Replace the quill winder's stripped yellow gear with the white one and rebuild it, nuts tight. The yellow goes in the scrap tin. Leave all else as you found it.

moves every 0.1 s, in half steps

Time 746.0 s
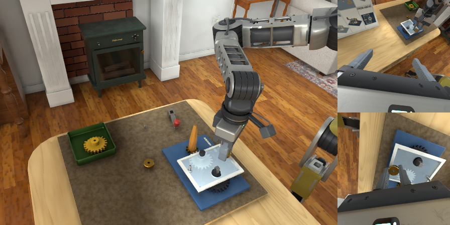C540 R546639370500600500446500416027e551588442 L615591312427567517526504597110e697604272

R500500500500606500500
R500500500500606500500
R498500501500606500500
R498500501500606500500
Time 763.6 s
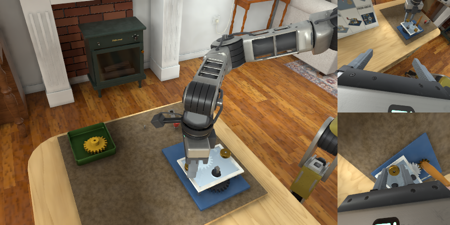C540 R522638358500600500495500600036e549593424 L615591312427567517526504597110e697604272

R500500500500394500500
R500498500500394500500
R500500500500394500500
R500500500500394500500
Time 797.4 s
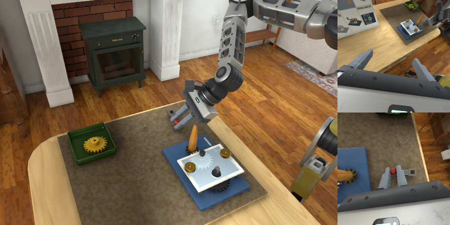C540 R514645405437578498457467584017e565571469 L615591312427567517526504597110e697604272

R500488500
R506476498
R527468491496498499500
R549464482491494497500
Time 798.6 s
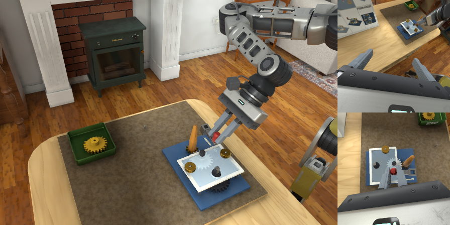C540 R537627373445580476445487583017e556582455 L615591312427567516526504597110e697604272

R537478400486492496500e469538411
R534482405488492495500
R528490424490492495500
R520496445492494496500
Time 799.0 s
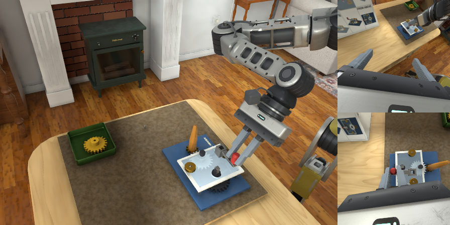C540 R546623350450579465440497580017e550589437 L615591312427567517526504597110e697604272

R511500469
R504502486497500499500
R501502496
hold
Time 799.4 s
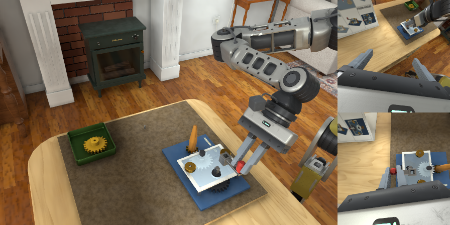C540 R547623346451579463439500579017e550591433 L615591312427567517526504597110e697604272

hold
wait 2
R497500499
R495502497
R492504496
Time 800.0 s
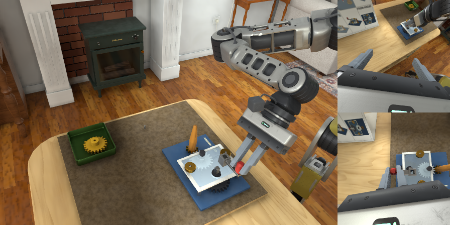C540 R546623345451579463439500579017e550591433 L615591312427567517526504597110e697604272

R492504496
R492502496500498500500
R492502494
R491504497
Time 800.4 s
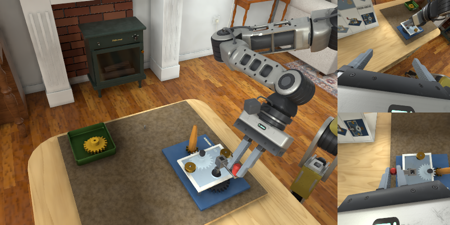C540 R544624344452579462438500579017e550591433 L615591312427567517526504597110e697604272

R492504496
R492504496
R492502494
R494504496
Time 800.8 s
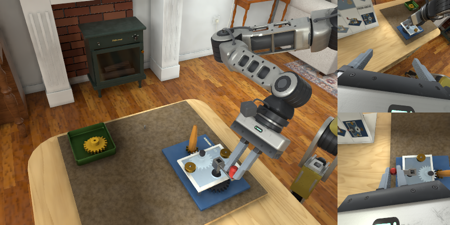C540 R543625344452579462438500579017e550592433 L615591312427567517526504597110e697604272

R497506499
R500510500
R500510500
R500514500
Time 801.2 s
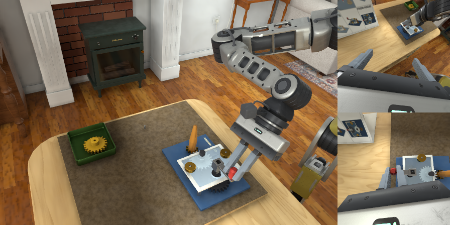C540 R543626343451579463438499579017e550592433 L615591312427567517526504597110e697604272

R498516501
R498500501499500498500
hold
hold
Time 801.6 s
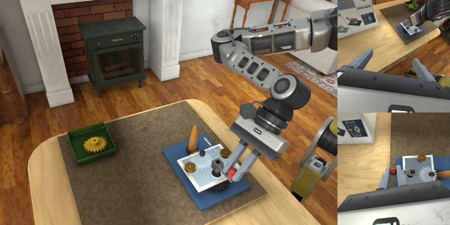C540 R542626343451579462438499579017e550592433 L615591312427567517526504597110e697604272

hold
hold
hold
R501494502
R501490502
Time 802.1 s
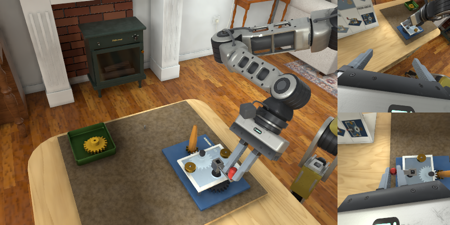C540 R543626344451579462438499579017e550592433 L615591312427567517526504597110e697604272

R500486500
R500488500
hold
hold
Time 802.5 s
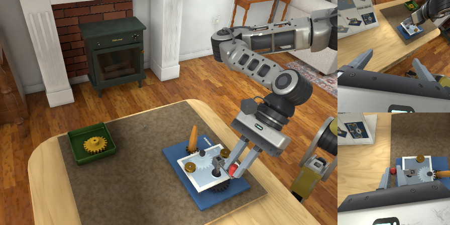C540 R543623344451579462438499579017e550591433 L615591312427567517526504597110e697604272

hold
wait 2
R509494503
R518490509
R521492512
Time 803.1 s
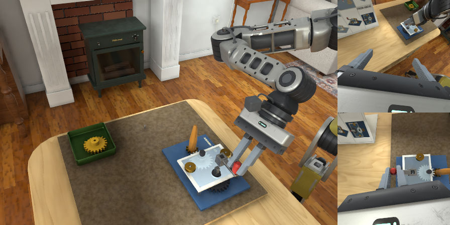C540 R545622345451579462438499579017e550591433 L615591312427567517526504597110e697604272

R518500511
R510506505
R503508503
hold
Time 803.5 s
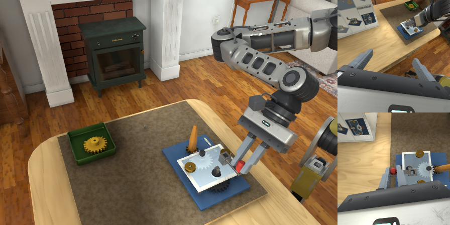C540 R547623346451579462438499579017e550591434 L615591312427567517526504597110e697604272

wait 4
R499502498
R497502497
R492504496
R492502494
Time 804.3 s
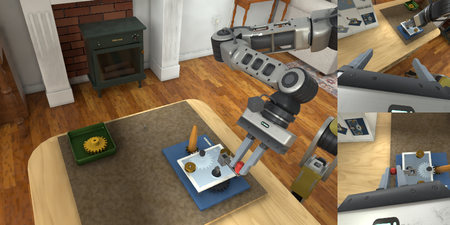C540 R546624346451579462438499579017e550592434 L615591312427567517526504597110e697604272

R492502494
R492502494
R492504494
R492504496
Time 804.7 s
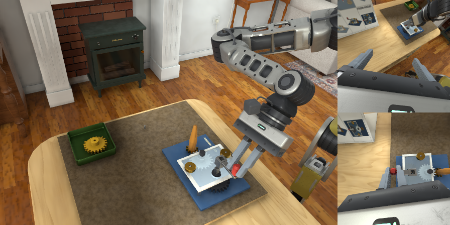C540 R544624344451579462438499579017e550592433 L615591312427567517526504597110e697604272

R492504496
R492502496
R494504496
R497506497
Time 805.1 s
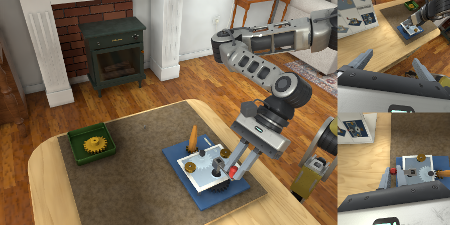C540 R543625343451579462438500579017e550592433 L615591312427567517526504597110e697604272

R500510500
R500510500
R501512502
R500500500500500500500
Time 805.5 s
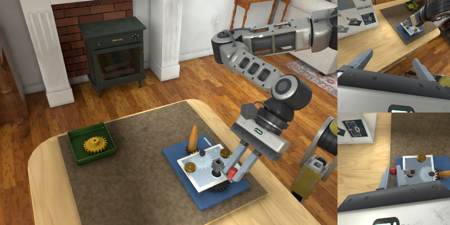C540 R543626343451578462438499579017e550593432 L615591312427567517526504597110e697604272

R500500500499500498500
hold
hold
hold
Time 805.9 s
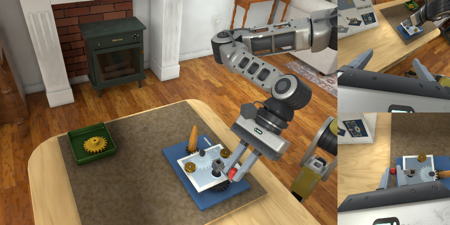C540 R543626343451579462438499579017e550593433 L615591312427567517526504597110e697604272

hold
hold
R501496502
R501490502
R498486501
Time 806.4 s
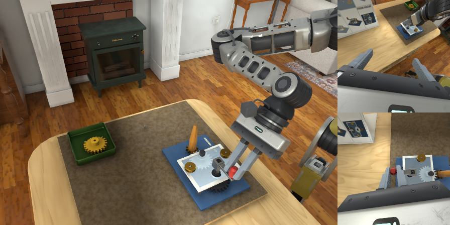C540 R543625343451579462438499579017e550592433 L615591312427567517526504597110e697604272

R499488498
R500492500
hold
R500500500
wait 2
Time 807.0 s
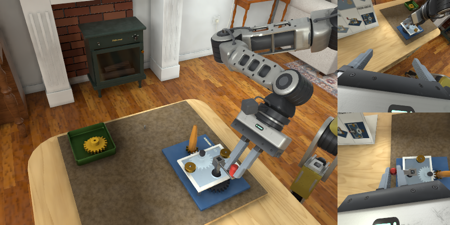C540 R543623343451579462438499579017e550592432 L615591312427567517526504597110e697604272

hold
R508494506
R516490512
R519494513
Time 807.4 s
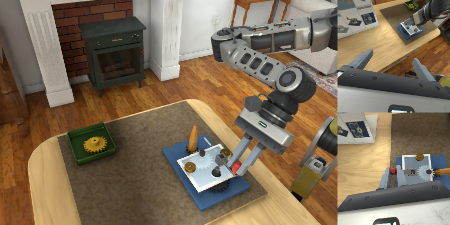C540 R545622345451579462438499579017e550591433 L615591312427567517526504597110e697604272

R518502511
R511506507
R505506503
hold
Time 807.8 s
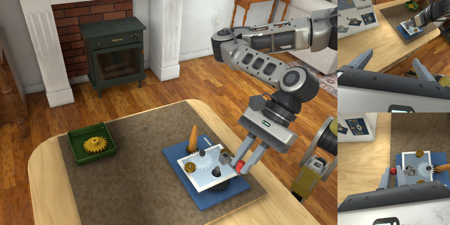C540 R547623346451579462438499579017e550592434 L615591312427567517526504597110e697604272

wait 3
R500500500500502500500
hold
hold
R497500499
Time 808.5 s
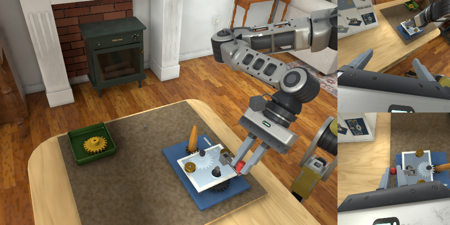C540 R547623346451579463439499579017e550592433 L615591312427567517526504597110e697604272

R495502497
R492502496
R492502496
R492502496
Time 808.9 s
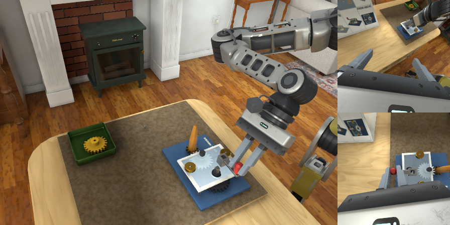C540 R545624345451579463439499579017e550592433 L615591312427567517526504597110e697604272

R492504494
R492504494
R492504496
R492502496
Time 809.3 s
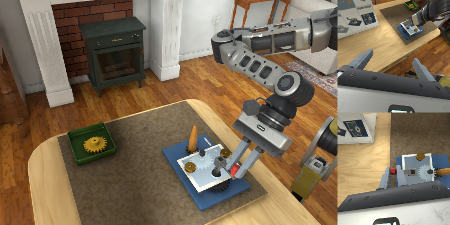C540 R544625344451579463439499579017e550592433 L615591312427567517526504597110e697604272

R492502496
R492504494
R495506497
R500508500
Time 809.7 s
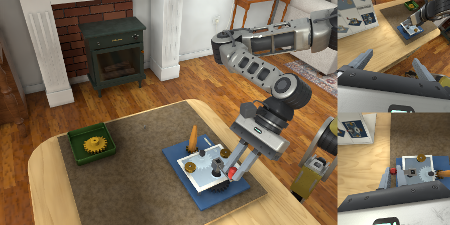C540 R542626343451579463439499579017e550593432 L615591312427567517526504597110e697604272

R500508500
R500510500
R500514500
R500500500500500500500
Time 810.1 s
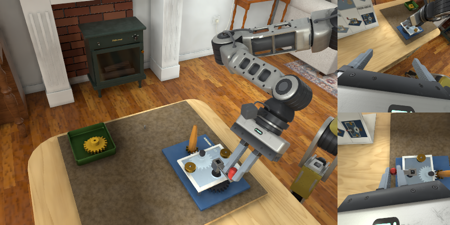C540 R542626343450578463439498579017e550593432 L615591312427567517526504597110e697604272

R500500500499500498500
hold
hold
hold
hold
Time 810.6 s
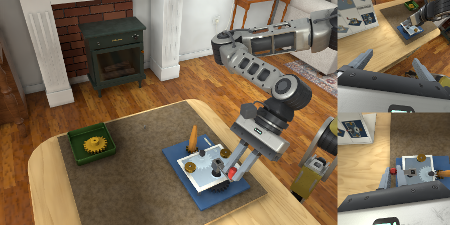C540 R542626343450578463439499579017e550593432 L615591312427567517526504597110e697604272

R500496500499500498500
R500490500
R500486500
R500488500
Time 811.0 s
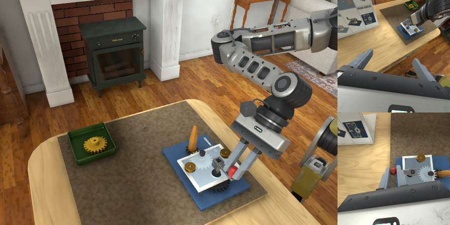C540 R543624343451579463439500579017e550593432 L615591312427567517526504597110e697604272

R500492500
hold
hold
hold
hold
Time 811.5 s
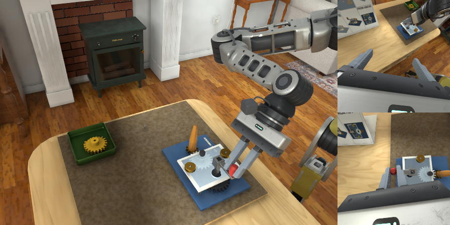C540 R543623343451579463439500579017e550592432 L615591312427567517526504597110e697604272

R508494506
R516490512
R519494513
R518502511
